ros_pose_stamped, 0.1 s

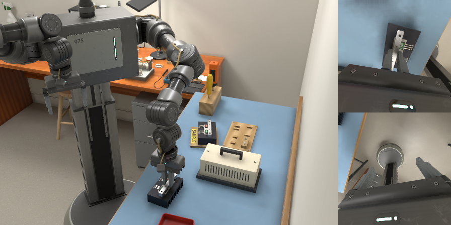R 346 -173 308, 0 0 -100, 0 -100 0, 110. L 607 90 62, 0 0 -100, -79 -61 0, 13. Base. Camera 1478 -300 941, -77 36 -52, 42 91 -1
right_pose: {position: {x: 0.3464, y: -0.1733, z: 0.3076}, orientation: {x: -1.000, y: 0.000, z: 0.000, w: 0.001}}
right_gripper: {position: 0.1100}
left_pose: {position: {x: 0.6069, y: 0.0905, z: 0.0616}, orientation: {x: -0.897, y: 0.443, z: 0.000, w: 0.000}}
left_gripper: {position: 0.0130}
base: {forward: 0.0000, left: 0.0000, turn_left: 0.000}

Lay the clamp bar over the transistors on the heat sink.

right_pose: {position: {x: 0.3463, y: -0.1733, z: 0.3076}, orientation: {x: -1.000, y: 0.000, z: -0.001, w: 0.001}}
left_pose: {position: {x: 0.6065, y: 0.0903, z: 0.0585}, orientation: {x: -0.897, y: 0.442, z: 0.000, w: 0.000}}
left_gripper: {position: 0.0082}
base: {forward: 0.0001, left: 0.0000, turn_left: 0.000}
